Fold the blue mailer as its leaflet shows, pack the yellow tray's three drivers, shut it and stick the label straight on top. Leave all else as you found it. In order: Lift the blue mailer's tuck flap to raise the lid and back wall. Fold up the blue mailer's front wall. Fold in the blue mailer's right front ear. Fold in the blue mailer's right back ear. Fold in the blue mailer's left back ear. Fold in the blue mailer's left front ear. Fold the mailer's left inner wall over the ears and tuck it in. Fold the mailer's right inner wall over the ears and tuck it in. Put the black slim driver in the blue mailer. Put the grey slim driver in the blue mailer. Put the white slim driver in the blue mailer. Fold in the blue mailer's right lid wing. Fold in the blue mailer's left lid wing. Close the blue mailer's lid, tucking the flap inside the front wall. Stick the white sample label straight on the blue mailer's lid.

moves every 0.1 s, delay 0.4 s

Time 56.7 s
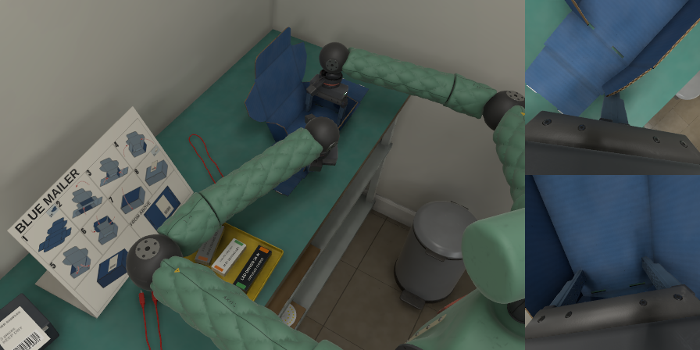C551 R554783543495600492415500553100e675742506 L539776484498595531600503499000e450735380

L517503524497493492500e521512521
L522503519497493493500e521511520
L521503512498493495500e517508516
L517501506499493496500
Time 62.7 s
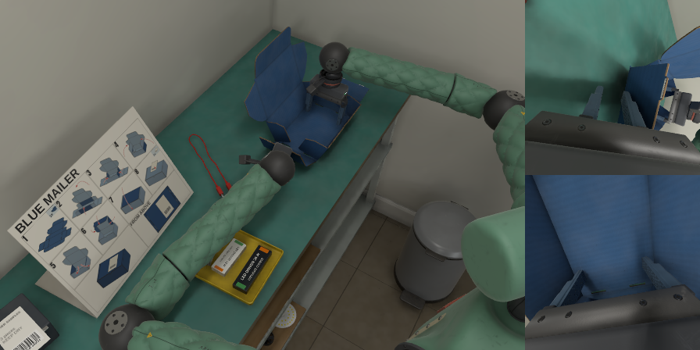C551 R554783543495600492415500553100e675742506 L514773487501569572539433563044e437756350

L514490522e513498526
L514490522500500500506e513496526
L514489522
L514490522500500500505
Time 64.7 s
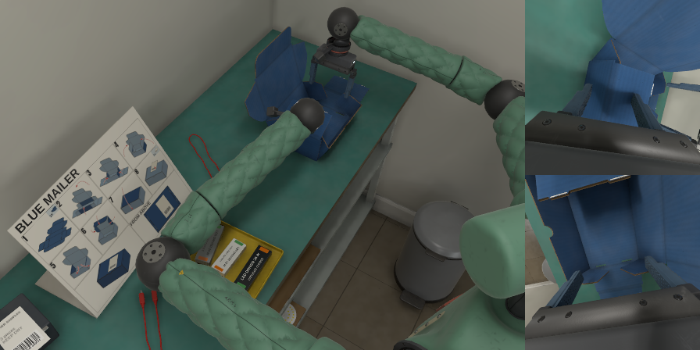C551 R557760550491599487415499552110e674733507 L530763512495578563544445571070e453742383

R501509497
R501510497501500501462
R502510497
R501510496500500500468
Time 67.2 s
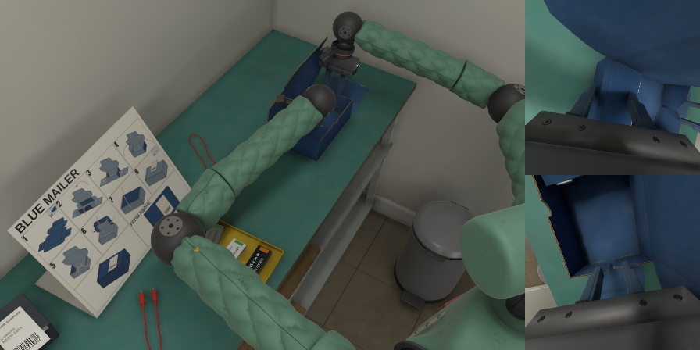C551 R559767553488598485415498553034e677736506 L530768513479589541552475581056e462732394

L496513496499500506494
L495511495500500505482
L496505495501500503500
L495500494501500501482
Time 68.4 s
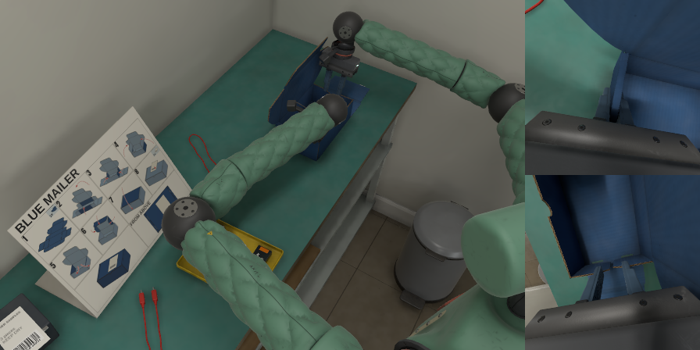C551 R560767553489598484415499553034e677736506 L526778509457585529554499584009e466728399

hold
L499500499500500500507
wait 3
L499500499500500500507
hold
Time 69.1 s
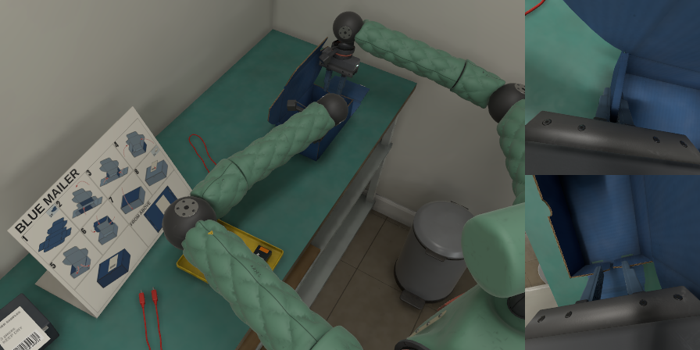C551 R560767553489598484415499553034e677736506 L526778509456585528554500584009e467728399

hold
L499506499
L499512499
L499515499500500500507e502509501
L499514499e503508502
L499512499500500501507e503508502
L498513500e503509502
L498514500e503508502
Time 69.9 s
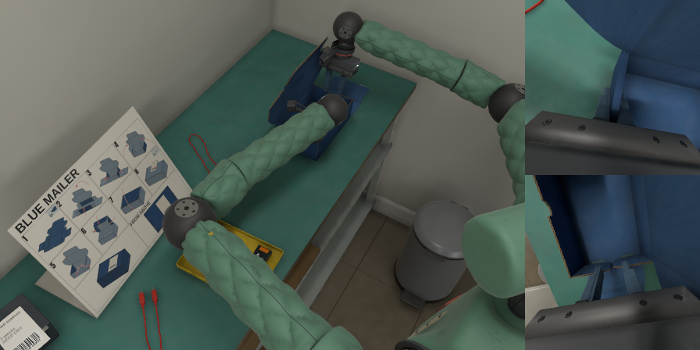C551 R560766553489598485415499553034e677736506 L526779509456585528554500584010e467729399

L498515500
L497516500
L497517500
L497517500
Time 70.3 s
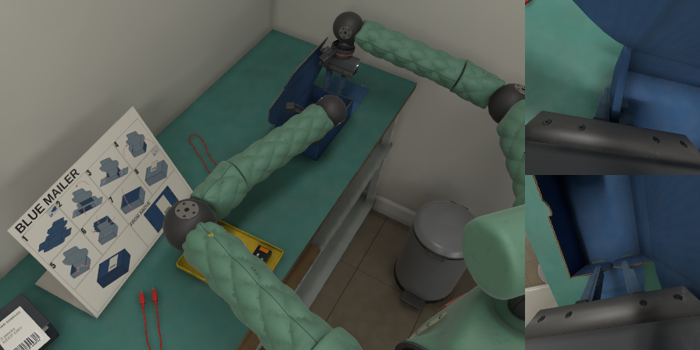C551 R560767553489598485415498553034e677736506 L526780509458587527554500584010e467730399

hold
hold
hold
hold
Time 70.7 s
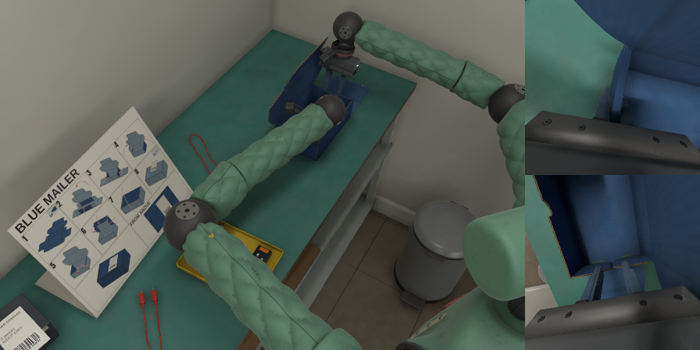C551 R560767553489598485415498553034e677736506 L527780509459587526554500584010e467730399

R506493501500506501495 L497513501
R510480505499512505487 L497509501
R507472507497514507500 L497505501
R498471506495513508491 L497502500
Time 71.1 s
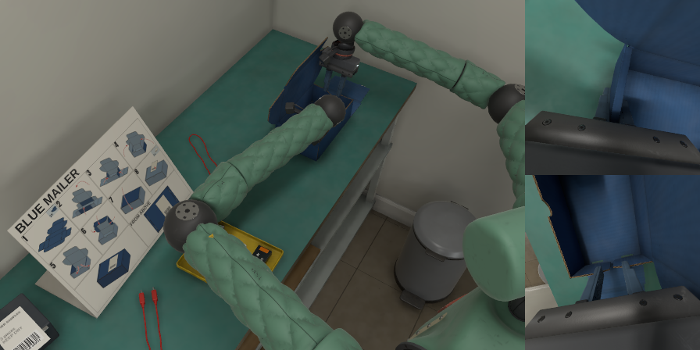C551 R560767553489598485415499553034e677736506 L527781509460588526554500584009e467730399

R492474505494513509500 L496501500
R491476506494513509495
R490476507494513509500e495499501
R488478508494513508495e491499502
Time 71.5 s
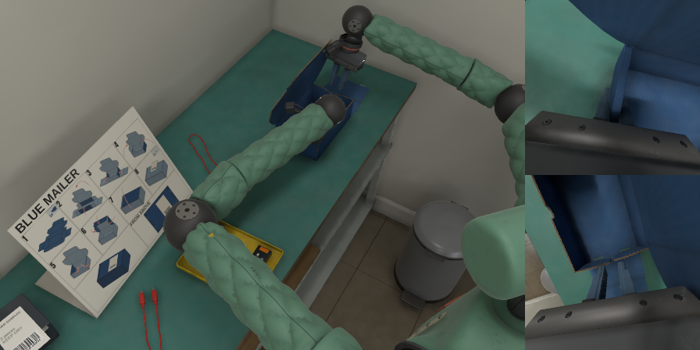C551 R562760556480597485423495564021e681735505 L527781509459588525554501584009e467730399

R483481510493513508500e485502503
R477485513493513508500e479503504
R472490515493514506500
R471491515493514505500
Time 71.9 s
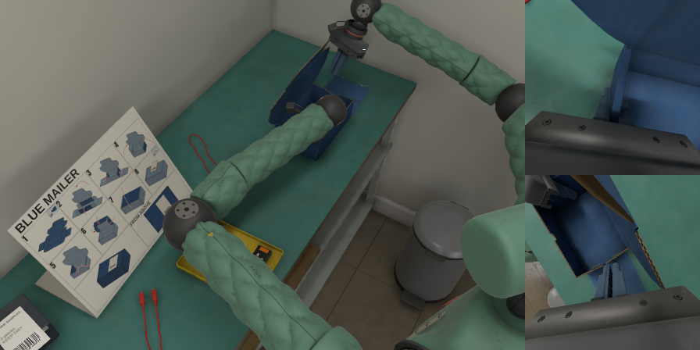C551 R559751559465592481438492578003e682735505 L527780509458587527554500584009e466730399

R481495509496508503500
R495497503499504501500 L498502500
R513502504501508497500 L499498500
R526507508501514494500 L498495499
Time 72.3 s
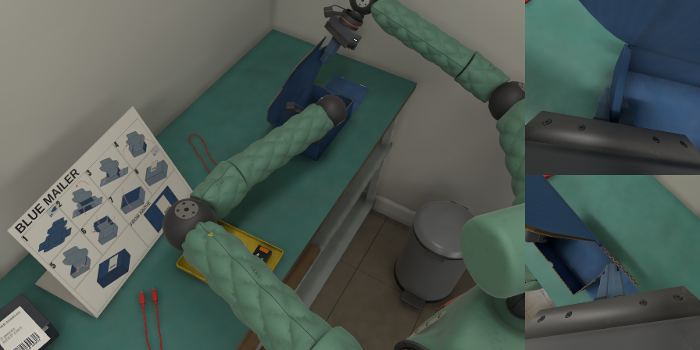C551 R550744565452585480455495589000e676734507 L526780509458587527554500584009e466730399

R531511509500517493500 L496494494
R529513508500518492500 L493496488e495500495
R525515508500517493500 L491498486e493501493
R522519509500518494500 L491498485e493503493
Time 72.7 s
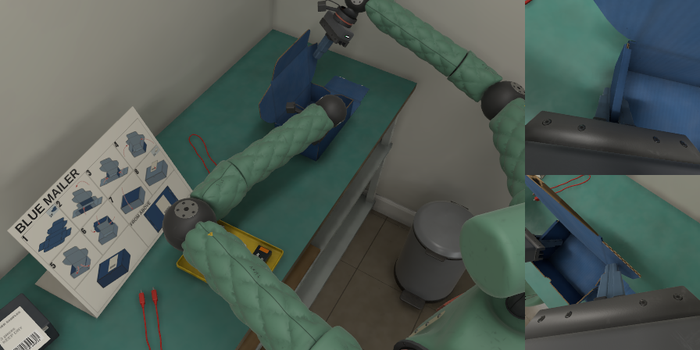C551 R547744568449584483466498594000e674734507 L526780509458587527554500584010e467729399

R519525509500518495500 L492499486e493505493
R517526510501519495500 L492499487e493502493
R516525510501519495500e505506498 L496503491
R516525509501519495500e504505498 L498506496
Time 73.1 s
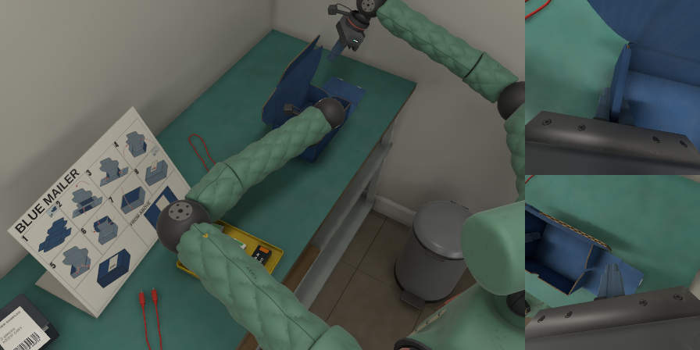C551 R559750573456589495491501600000e684733505 L523779506456585528554500584009e463728396

R517526509501519495500e504504498 L500506498
R516527509501518495500e500508499
R517526510501518495500e499509499 L500504498501500502500
R515525508501517496500
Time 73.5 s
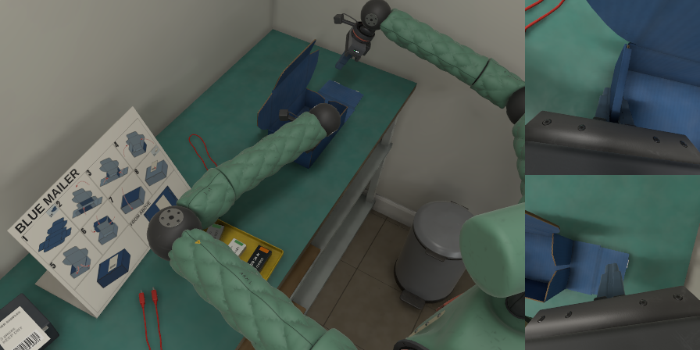C551 R567761577463592507519500598000e690736503 L521779501457586528554500584009e459728392

R510514505501511497500
R503503501501504499500
L500504499
hold
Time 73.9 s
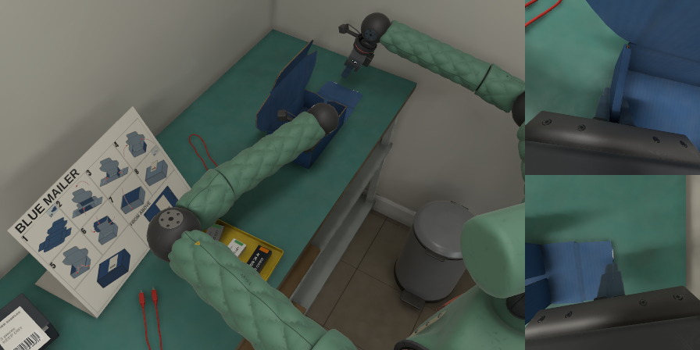C551 R574773582473595517545497589000e693737502 L520780501458587527553500585009e459728392

hold
hold
hold
hold
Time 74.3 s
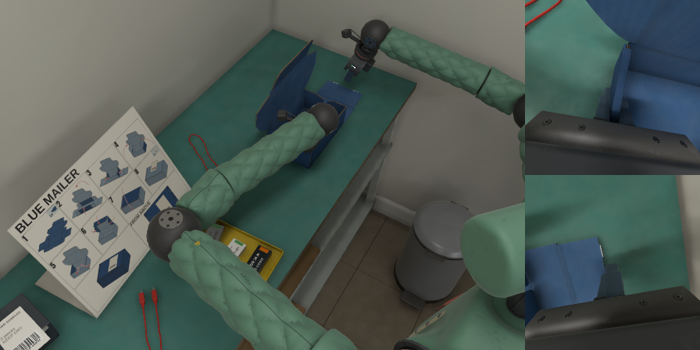C551 R577778583477595521554495584000e694738502 L520780501458587527553500585009e459728392

hold
R500497498
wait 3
R498507500
R496515501
R497516500
R499510499
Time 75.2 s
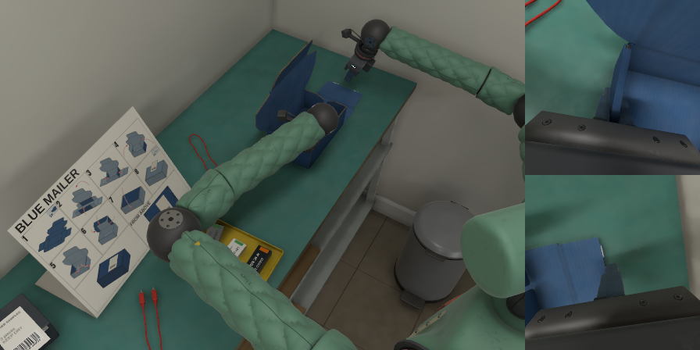C551 R577777583477595521553495584000e694738502 L520780501458587527553500585009e459729392

R499503496
R497500494
R496500493
R496499493
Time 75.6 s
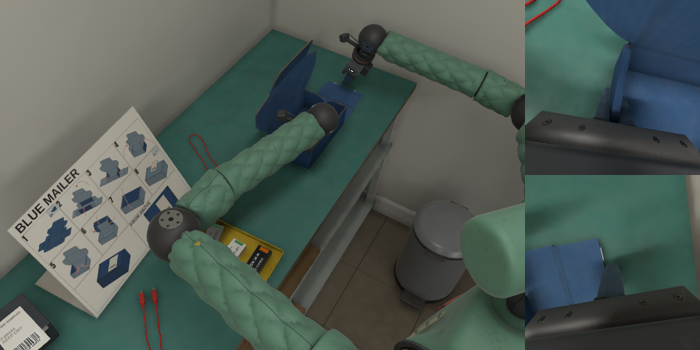C551 R575783583477595520553495584000e693740502 L520780501458587527554500584009e459729392

R497495494
R497491494499500502500
R496486494496500508500
R495483493492499513500
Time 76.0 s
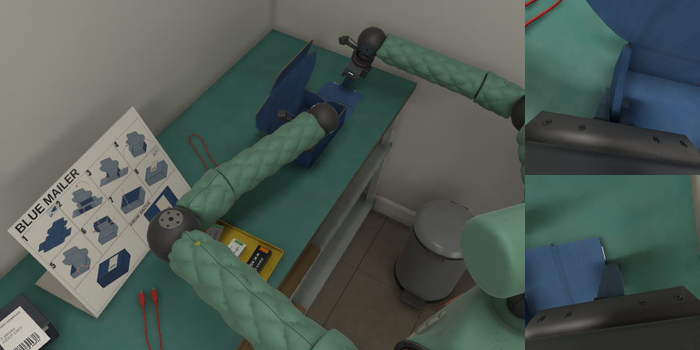C551 R575783582477595521554494584000e693740502 L521780501458587527554500584009e459729392

R494483492487499514500 L501503499
R493484492484500513500e492504502
R492485490483500512500
R490485488483499511500
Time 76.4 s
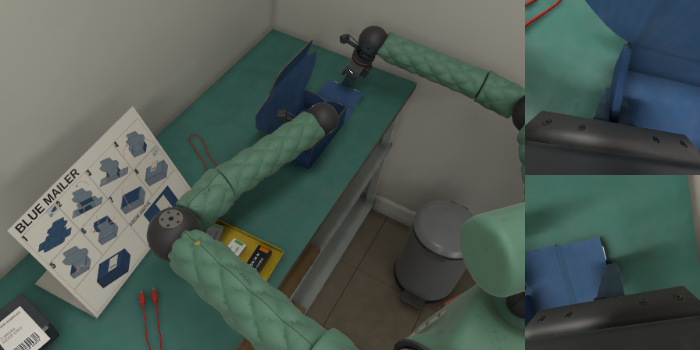C551 R575781582474594520554498584000e695740501 L520780501458587526553500584009e459729392

R488489485483499511500
R486491483482500511500
R486496483483500511500
R486501483483500511500
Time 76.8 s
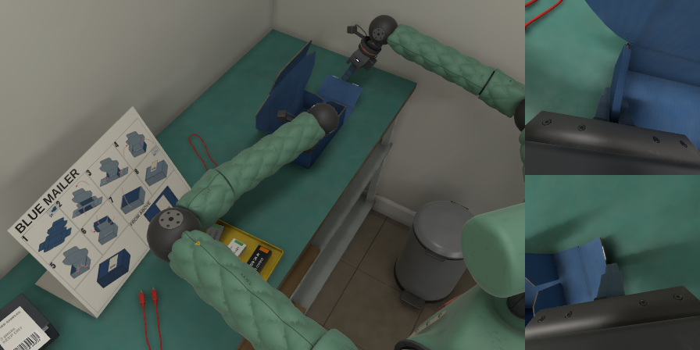C551 R573774580456590501552524582000e695741501 L520780501458587526553500585009e459729392

R489508486484500510500
R493513489486500509500
R494519490493500505500e492516499
R495519492501500500514e495508500
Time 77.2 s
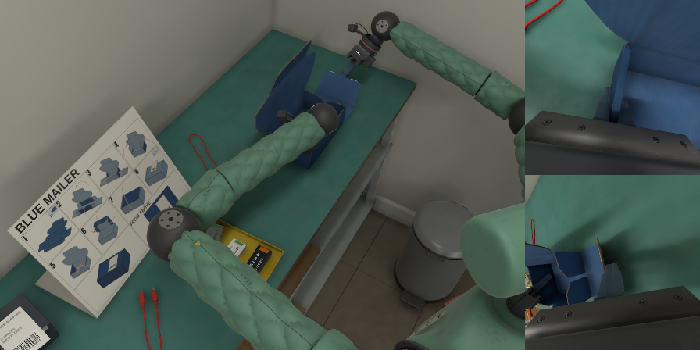C551 R569771575445582483547548574000e693745501 L520780501458587526553500585009e459729392

R496502493
R497483494501500499533
R496476492499500501500
R493479489497499502517
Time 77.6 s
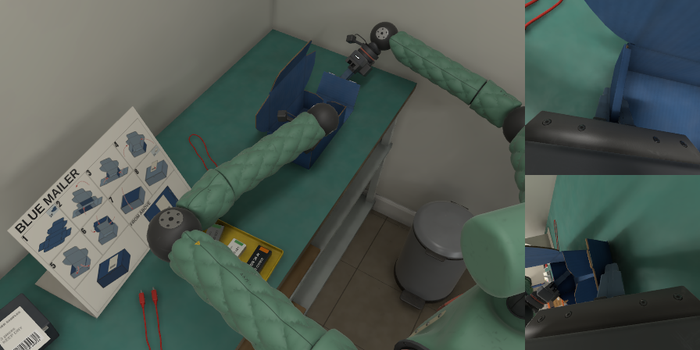C551 R565777570435568467540568562000e691751500 L520780501458587526553501585009e459729392

R491483485496499503500
R489485482497500502506
R488488480498500501500
R486489477499500501504
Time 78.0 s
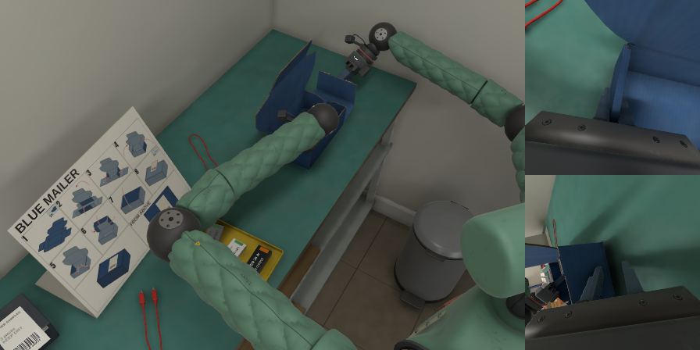C551 R564775569436570468541566563033e692750500 L520780501458587526553500585009e459729392

R485490476e496500501
R485490476500500500506
R485489476
R485489476501500499505
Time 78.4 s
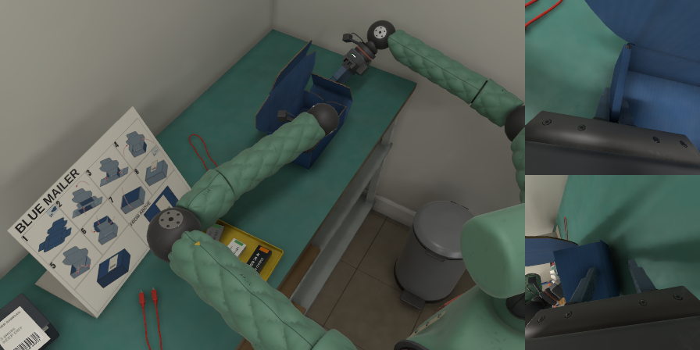C551 R559768562433566465538571560056e692750500 L520780501458587526553500585009e459729392

R487491478504500498500
R489494481507500496500
R492498485511500493500
R494500489513500492500
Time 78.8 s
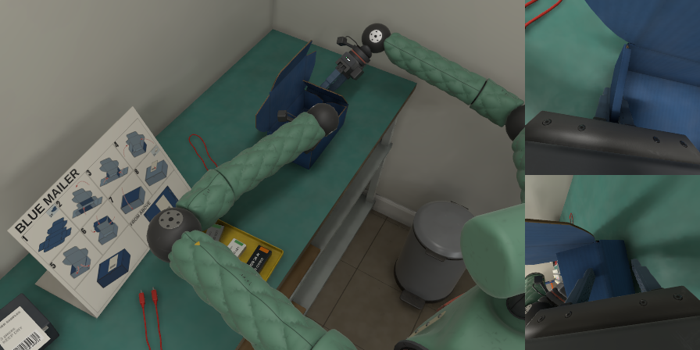C551 R553765552433565464538571559066e693749500 L520780501458587526554500584009e459729392

R497500494509500494500
hold
R500499499
hold
